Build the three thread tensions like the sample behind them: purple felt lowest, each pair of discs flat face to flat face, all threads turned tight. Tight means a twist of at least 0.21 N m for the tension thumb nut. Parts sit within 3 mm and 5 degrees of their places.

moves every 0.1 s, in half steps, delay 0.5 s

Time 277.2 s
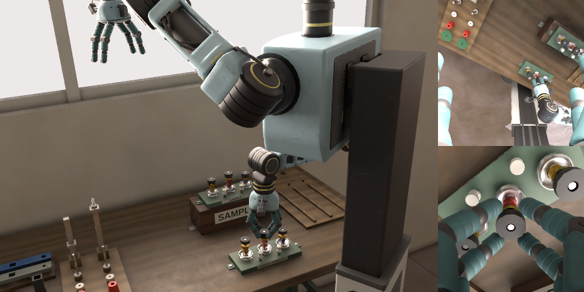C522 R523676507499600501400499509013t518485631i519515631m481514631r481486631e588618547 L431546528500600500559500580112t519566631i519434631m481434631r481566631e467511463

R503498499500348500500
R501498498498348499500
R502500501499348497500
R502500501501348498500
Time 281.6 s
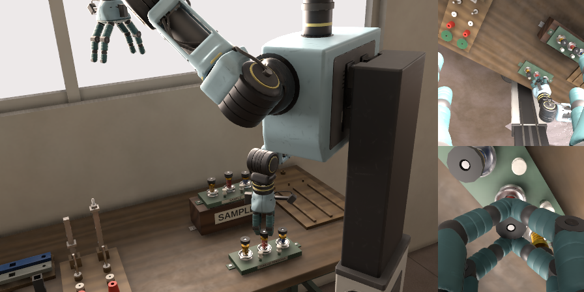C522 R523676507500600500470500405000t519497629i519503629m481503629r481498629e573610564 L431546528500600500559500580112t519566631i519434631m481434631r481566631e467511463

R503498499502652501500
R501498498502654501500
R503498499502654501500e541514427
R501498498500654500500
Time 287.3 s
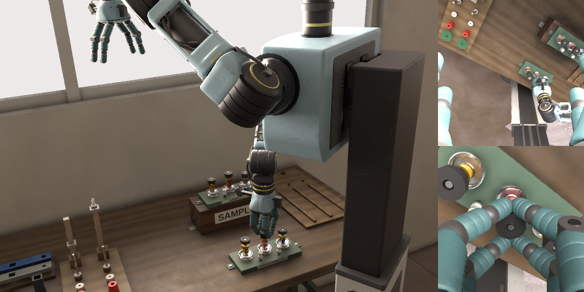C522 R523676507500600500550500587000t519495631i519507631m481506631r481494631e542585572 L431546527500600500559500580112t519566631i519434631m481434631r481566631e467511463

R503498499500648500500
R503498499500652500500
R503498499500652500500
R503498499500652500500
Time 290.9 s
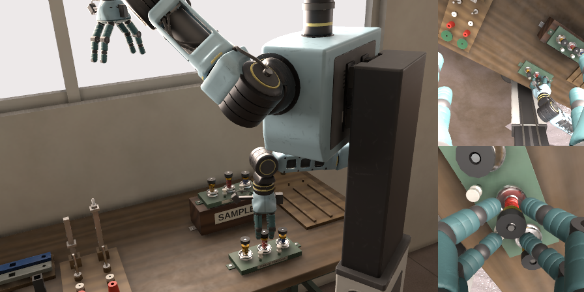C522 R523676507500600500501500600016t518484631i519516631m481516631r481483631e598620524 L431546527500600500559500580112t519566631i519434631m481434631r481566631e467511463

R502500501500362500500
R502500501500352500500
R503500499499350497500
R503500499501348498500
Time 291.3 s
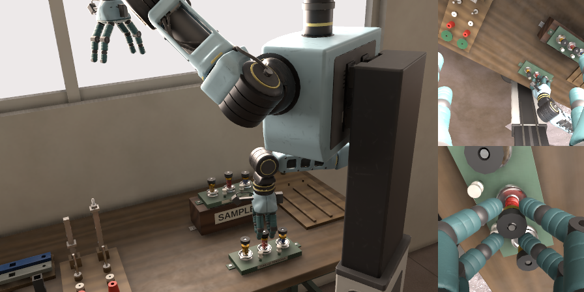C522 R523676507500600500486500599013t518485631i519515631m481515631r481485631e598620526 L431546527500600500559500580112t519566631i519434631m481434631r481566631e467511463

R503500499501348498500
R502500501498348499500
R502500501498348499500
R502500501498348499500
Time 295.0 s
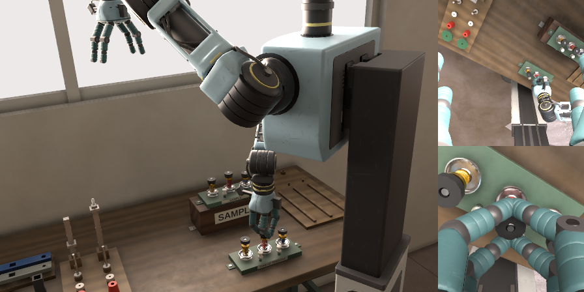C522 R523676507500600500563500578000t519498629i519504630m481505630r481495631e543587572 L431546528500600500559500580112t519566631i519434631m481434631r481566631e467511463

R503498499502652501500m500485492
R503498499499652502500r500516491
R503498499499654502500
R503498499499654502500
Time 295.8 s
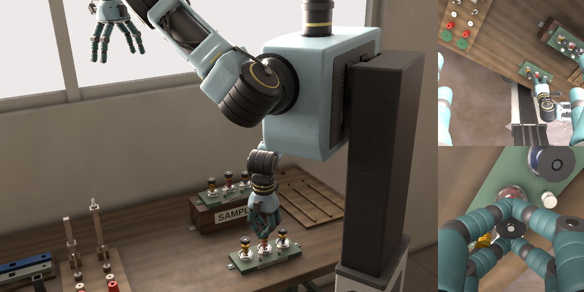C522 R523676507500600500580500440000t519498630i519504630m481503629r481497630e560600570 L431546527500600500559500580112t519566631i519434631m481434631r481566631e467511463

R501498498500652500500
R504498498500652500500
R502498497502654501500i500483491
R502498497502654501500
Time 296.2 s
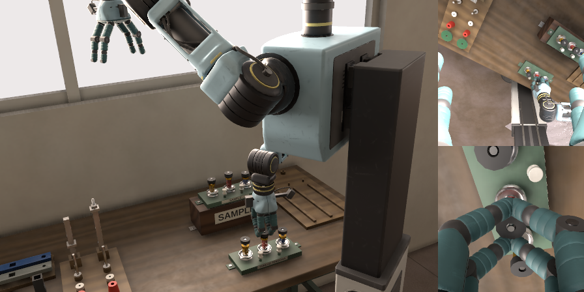C522 R523676507500600500510500401000t519498630i519504630m481503629r481497630e569607566 L431546527500600500559500580112t519566631i519434631m481434631r481566631e467511463

R502498497502654501500
R501498498499652502500m500485491
R501498498499652502500
R501498498500652500500e544518433
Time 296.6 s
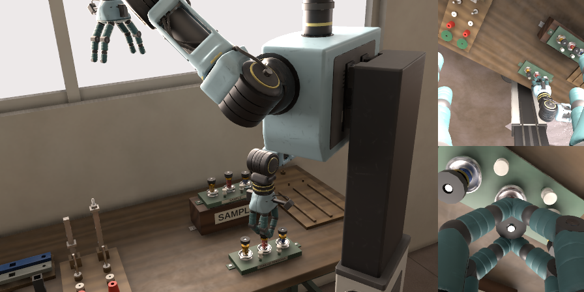C522 R523676507500600500435500424000t519498630i519504630m481503630r481497630e577612560 L431546528500600500559500580112t519566631i519434631m481434631r481566631e467511463

R501498498502652501500
R501498498502652501500
R501498498502652501500
R501498498500650500500e534506415
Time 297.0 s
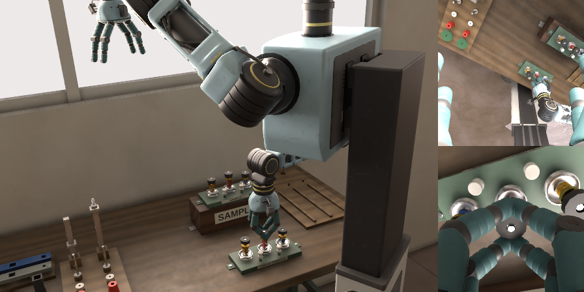C522 R523676507500600500400500496000t519498630i519504630m481503630r481497630e585617551 L431546528500600500559500580112t519566631i519434631m481434631r481566631e467511463

R501498498500632500500t499505497i500489494m500491495r500510494
R503498499502608501500t499495500i500501499m500502500r500498499
R503498499502572501500t499489501i500509501m500510502r500490501
Rt499487501i500512501m500512501r500488501
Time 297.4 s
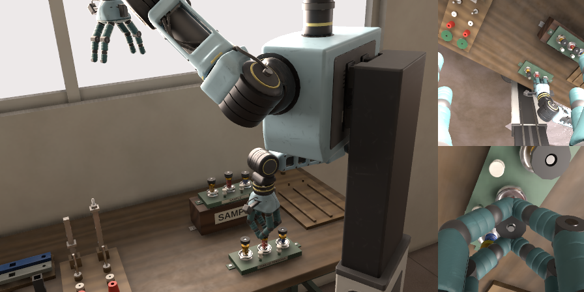C522 R523677507500600500429500570000t519498630i519504630m481503629r481497630e592619540 L431546528500600500559500580112t519566631i519434631m481434631r481566631e467511463

Rt499489501i500513501m500512501r500488501
Rt500495501i500510501m500507501r500492501
R501500498t500499500i500503500m500502500r500498500
Rt500501500i500499500m500499500
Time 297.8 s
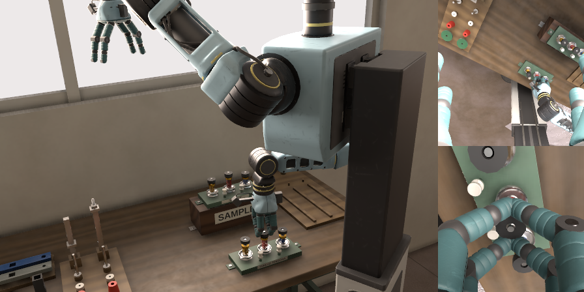C522 R523677507500600500490500599000t519496630i519504630m481504630r481496630e597620528 L431546527500600500559500580112t519566631i519434631m481434631r481566631e467511463

hold
Rt500501500i500498500r500501500
R501500498500486500500
R501500498500462500500
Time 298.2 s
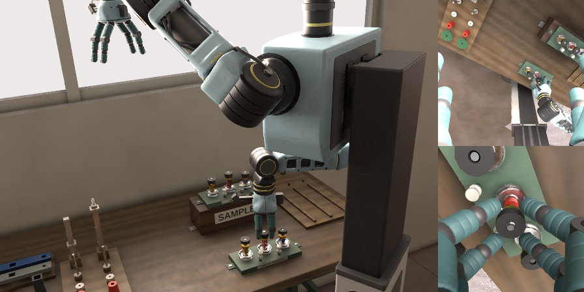C522 R524676507500600500501500600017t518484631i519517631m481516631r481484631e598620525 L431546527500600500559500580112t519566631i519434631m481434631r481566631e467511463

R501498498500430500500
R500498500500396500500e474502569
R503498499500370500500
R503500499501356498500
R502500501501350498500
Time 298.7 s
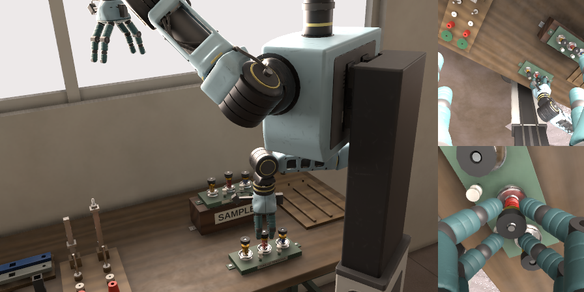C522 R523676507500600500498500600013t519485631i519515631m481514631r481485631e598620525 L431546527500600500559500580112t519566631i519434631m481434631r481566631e467511463

R503500499501348498500
R502500501498348499500
R503500499498348499500e451478578
R502500501498348499500
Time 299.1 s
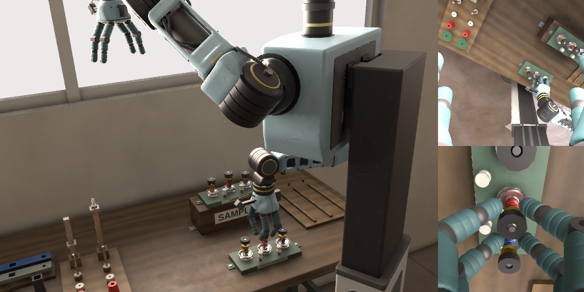C522 R523676507499600500446499584013t519485631i519515631m481514631r481485631e595620533 L431546527500600500559500580112t519566631i519434631m481434631r481566631e467511463

R502500501499348497500
R502500501501348498500
R502500501501348498500
R503500499500348500500
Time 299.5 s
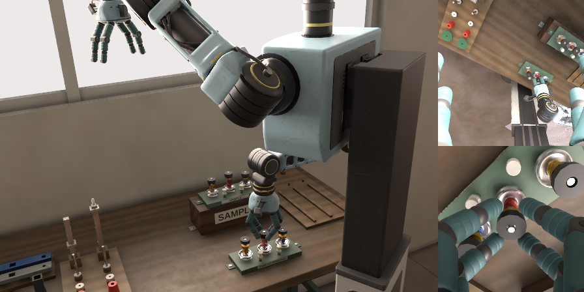C522 R523676507500600501402499519013t519485631i519515631m481514631r481485631e589618546 L431546527500600500559500580112t519566631i519434631m481434631r481566631e467511463

R501498498498348499500
R501498498498348499500
R500498500501348498500
R502500501501348498500
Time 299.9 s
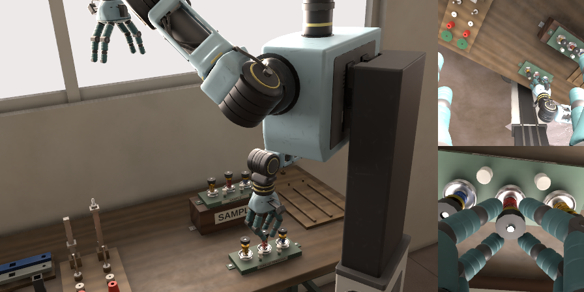C522 R523676507500600501419500441013t519485631i519515631m481514631r481485631e581615556 L431546528500600500559500580112t519566631i519434631m481434631r481566631e467511463

R502500501501348498500
R503500499501348498500
R501500498500348500500
R501498498500348500500
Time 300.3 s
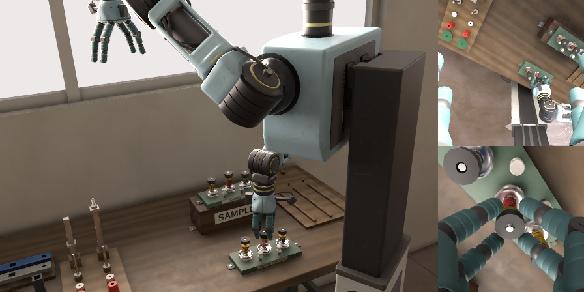C522 R523676507499600500487500401013t519485631i519515631m481514631r481485631e573610563 L431546528500600500559500580112t519566631i519434631m481434631r481566631e467511463

R502498501500348500500
R500498500501348498500
R503500499501348498500
R503500499501348498500
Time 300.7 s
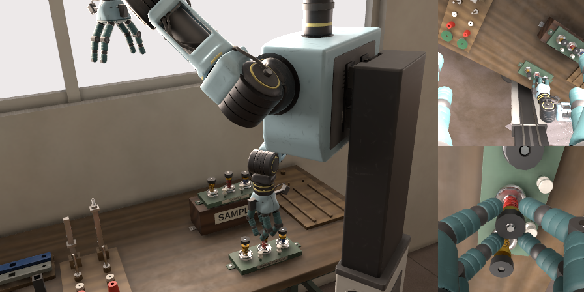C522 R524676507500600500564500423013t519485631i519515631m481514631r481485631e565604568 L431546528500600500559500580112t519566631i519434631m481434631r481566631e467511463

R503500499501348498500
R500498500500358500500t500505500i500495500m500496500r500504500
R500498500500378500500
R502498501500410500500t500505500m500496500r500505500
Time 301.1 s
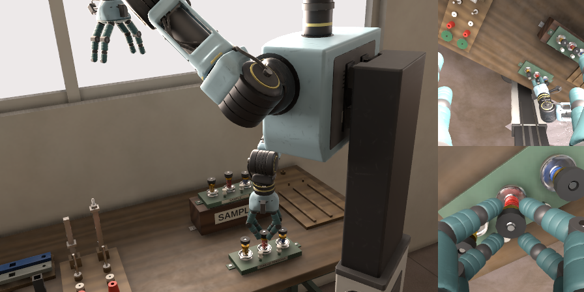C522 R523676507500600500600500494013t519485631i519515631m481514631r481485631e556598571 L431546528500600500559500580112t519566631i519434631m481434631r481566631e467511463

R503500499500446500500t500505500i500495500m500495500r500505500
Rt500505500i500495500r500505500
Rt500505500m500496500r500505500
Rt500502500i500499500r500503500
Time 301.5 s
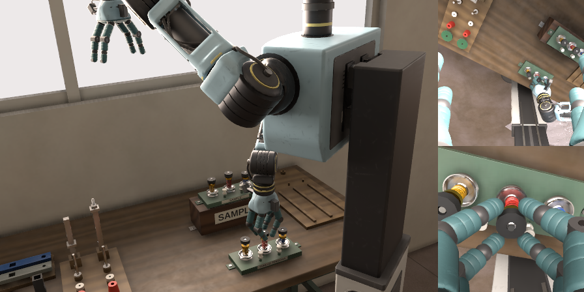C522 R523676507500600500574500567009t519488631i519513631m481513631r481487631e547590572 L431546528500600500559500580112t519566631i519434631m481434631r481566631e467511463

Rt500504498i500493497m500493497r500507497
Rt500508495i500487493m500488493r500512493
R500500500501514498500i500486493m500487493r500513493
R500498500501538498500t500509496i500486493m500487494
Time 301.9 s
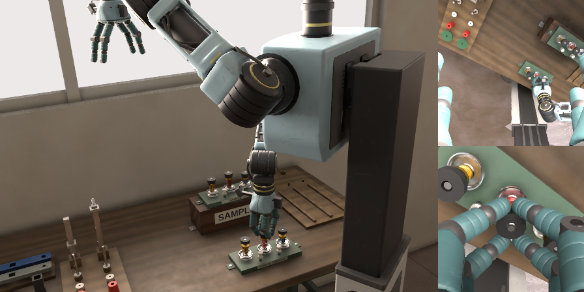C522 R523676507500600500551500586000t519493631i519508631m481508631r481492631e542586572 L431546527500600500559500580112t519566631i519434631m481434631r481566631e467511463

R501498498500574500500r500513494
R501498498500610500500
R501498498500634500500i500490495m500490495
R501498498500648500500t499506497i500488494m500488494r500512494
R503498499500654500500t499508496i500486493m500486493r500514493
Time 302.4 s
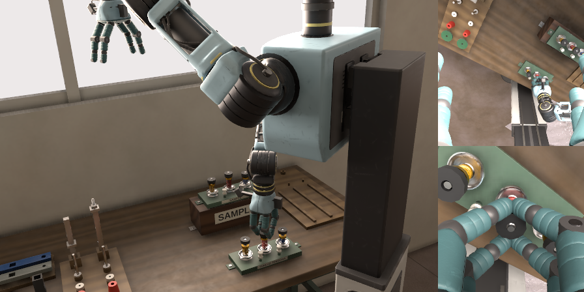C522 R523677507500600500551500586000t519495630i519507631m481506630r481494630e542586572 L431546527500600500559500580112t519566631i519434631m481434631r481566631e467511463

R503498499502658501500t499509495i500484491m500484491r500515491
R503498499502658501500
R501498498502658501500r500515491
R501498498499658502500
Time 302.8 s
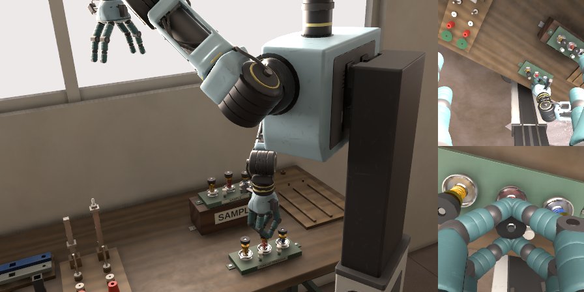C522 R523677507501600500585500552000t519498629i519504629m481504630r481496630e547591572 L431546528500600500559500580112t519566631i519434631m481434631r481566631e467511463

R503498499499658502500
R503498499500658500500
R503498499500658500500
R503498499502658501500
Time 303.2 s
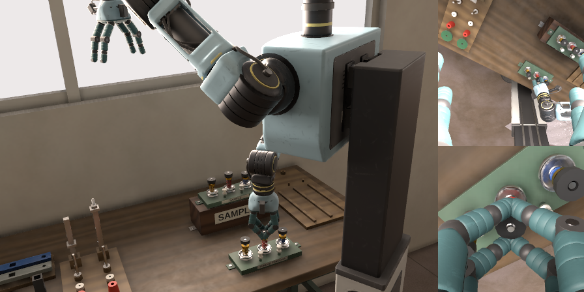C522 R523677507501600500596499472000t519498629i519503630m481503629r481497630e557598571 L431546528500600500559500580112t519566631i519434631m481434631r481566631e467511463

R503498499502658501500
R503498499502658501500
R503498499500658500500
R503498499500648500500
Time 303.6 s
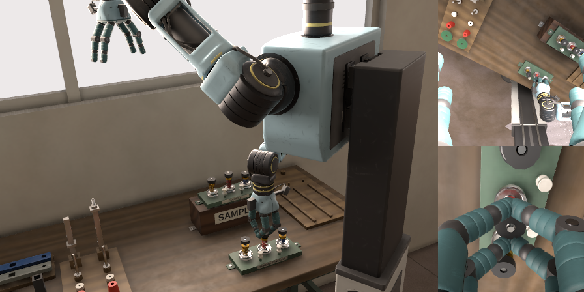C522 R523677507500600500543499410000t519498629i519503630m481503629r481497629e566605568 L431546528500600500559500580112t519566631i519434631m481434631r481566631e467511463

R503498499500626500500
R503498499502602501500
R501498498502582501500t499509496i500486493m500486493r500513493
R501498498502570501500t499511495i500485492m500483491r500514492
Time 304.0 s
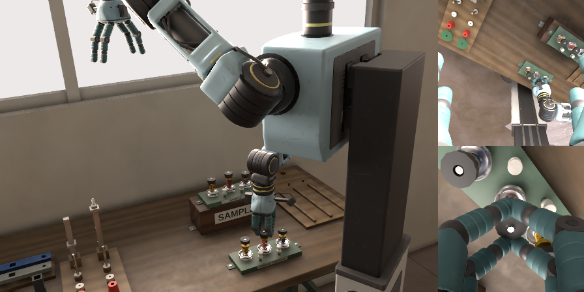C522 R523677507500600500461500408000t519498629i519503629m481503629r481497629e575611562 L431546528500600500559500580112t519566631i519434631m481434631r481566631e467511463

R501498498500564500500
R501498498500556500500
R501500498500542500500i500484491
R501500498502532501500
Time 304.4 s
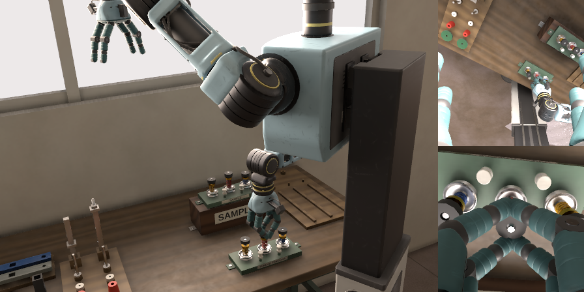C522 R523677507501600500410500457000t519496630i519503629m481505630r481498629e582615555 L431546527500600500559500580112t519566631i519434631m481434631r481566631e467511463

R501500498502524501500m500480489
R501500498500496500500
hold
hold
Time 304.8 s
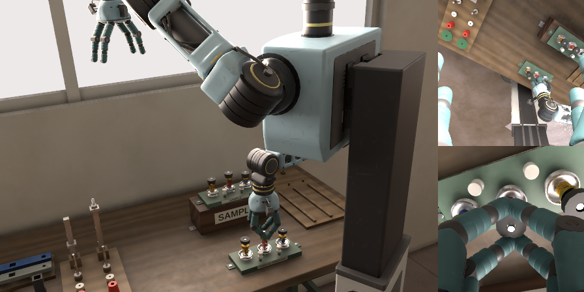C522 R523676507501600500400501491000t519494631i519503630m481507631r481499629e585617551 L431546527500600500559500580112t519566631i519434631m481434631r481566631e467511463

hold
hold
R501500498500520500500
R501500498500540500500
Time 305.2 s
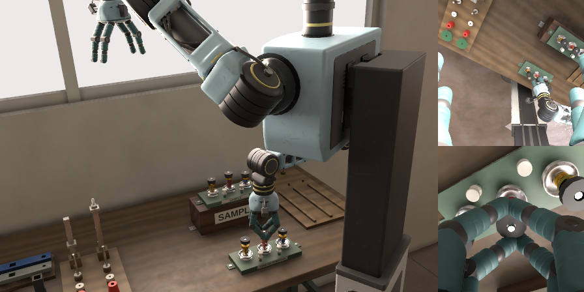C522 R523676507500600500400500504000t519493631i519504630m481508632r481500628e587617549 L431546528500600500559500580112t519566631i519434631m481434631r481566631e467511463

R501500498502556501500
R501500498502564501500
R501500498502566501500
R501500498500568500500
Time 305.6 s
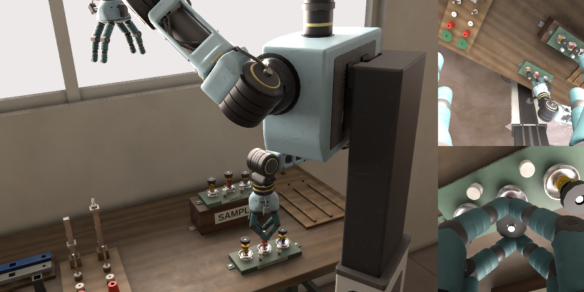C522 R523676507501600500400501499000t519494631i519504630m481507631r481500628e586617550 L431546528500600500559500580112t519566631i519434631m481434631r481566631e467511463

R501500498500568500500
R501500498500564500500
R501500498500548500500r500509495
hold
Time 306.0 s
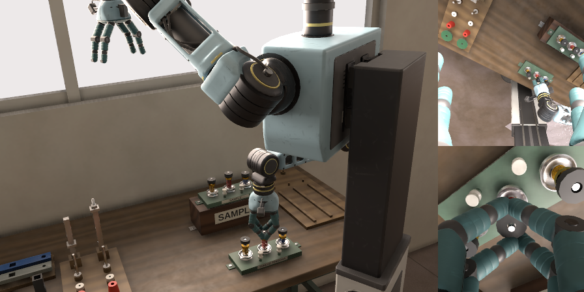C522 R523676507501600500402500522000t519493631i519503630m481510632r481501627e588618547 L431546528500600500559500580112t519566631i519434631m481434631r481566631e467511463

R500500500502514501500
hold
hold
hold
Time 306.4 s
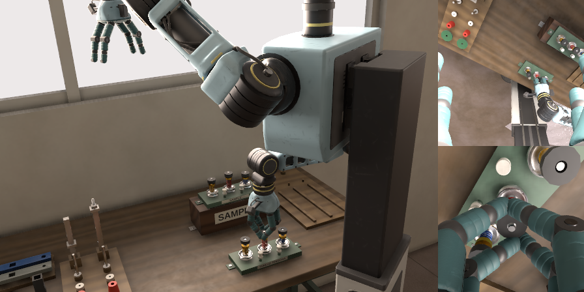C522 R523676507501600500416501555000t519493632i519503630m481511633r481503626e591619541 L431546527500600500559500580112t519566631i519434631m481434631r481566631e467511463

R501500498500496500500i500486492r500507497
R501500498500488500500t500510495i500493495m500482491r500501500
R500500500500484500500t500500498i500505500m500494496r500489504
R500500500500480500500t500493499i500513501m500503498r500481505
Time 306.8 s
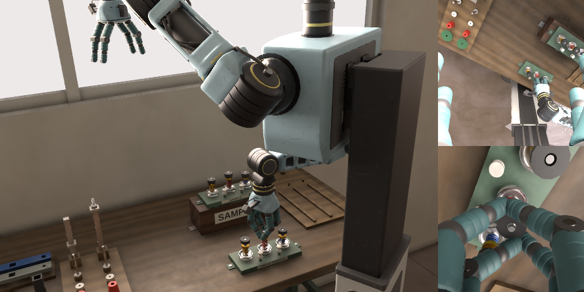C522 R523677507501600500423500564000t519492632i519502629m481512633r481504625e592619539 L431546527500600500559500580112t519566631i519434631m481434631r481566631e467511463

R500500500499480502500t499493500i500515502m500504499r500479506
R501496498499480502500i500518503m500503499r500475507
R501482498i500520504r500473508
R503468492498488499500t500499500i500516503r500472507
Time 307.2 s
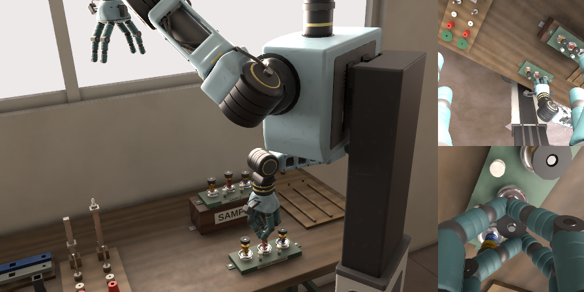C522 R523676507501600500421500561000t519492632i519502629m481512633r481504626e592619540 L431546527500600500559500580112t519566631i519434631m481434631r481566631e467511463

R502460489500468500500i500503501r500483504e482498520
R504458486500440500500i500497500r500501500e474494533
R506466487500408500500r500508499
R510474488500384500500i500496500r500509499
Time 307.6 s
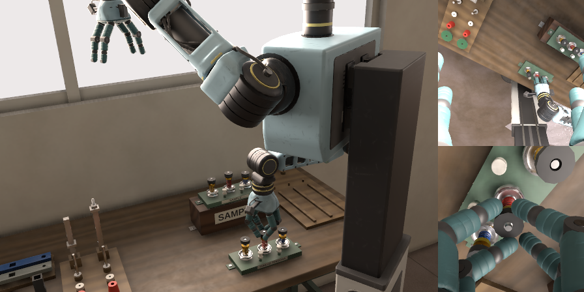C522 R523676508500600500415500552011t518485631i519512630m481516632r481495627e591619541 L431547528500600500559500580112t519566631i519434631m481434631r481566631e467511463

R511482491500370500500i500498500r500506499
R513488492500364500500
R512492496501366498500
R511494498501368498500
